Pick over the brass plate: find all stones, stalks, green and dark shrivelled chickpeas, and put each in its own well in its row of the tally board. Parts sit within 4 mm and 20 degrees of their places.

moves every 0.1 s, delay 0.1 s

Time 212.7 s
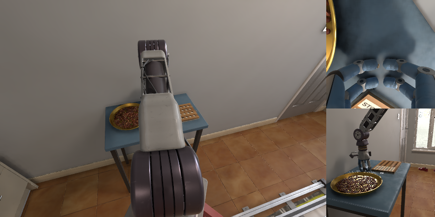C542 R487678452505600498548499588008t518488631i518512630m482512631r482488631e491552383 E431542

hold
hold
hold
hold
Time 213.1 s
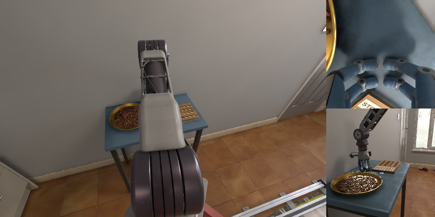C542 R487678452505600498548499588008t518488631i518512630m482512631r482488631e491552383 E431542

hold
hold
hold
R498500499
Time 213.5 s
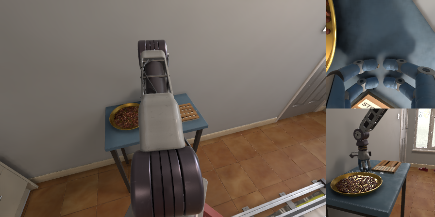C542 R487678452505600498548499588008t518488631i518512630m482512631r482488631e491552383 E431542

R497499498
R497498499
R498497500500499500500
R500496500500493500500t500500499
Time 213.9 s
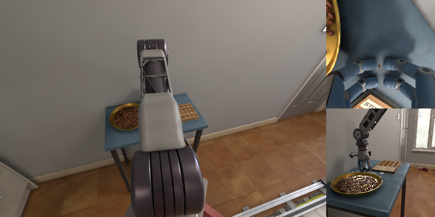C542 R486677452505600498548499588009t518487631i518512630m482512631r482488631e490551383 E431542

R502495501500485500500t500501499
R503497502500477500500
R504499502499472500500
R504500502499471499500
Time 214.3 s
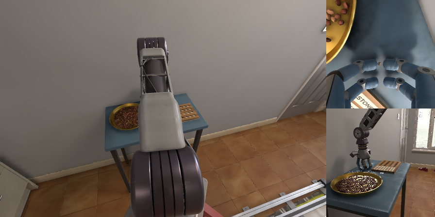C542 R487676452505600499523499597008t518488631i518512630m482512631r482488631e490549383 E431542

R503501502500473500500
R501501502500479500500
R501501502500487500500
R500501501500494500500
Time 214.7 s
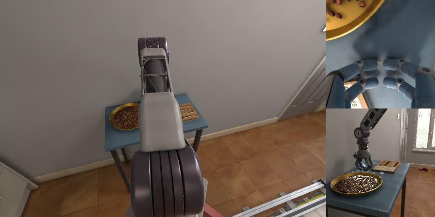C542 R488676453505600501490500599008t518488631i518512630m482512631r482488631e491549383 E431542

R501501500500498500500
hold
hold
hold
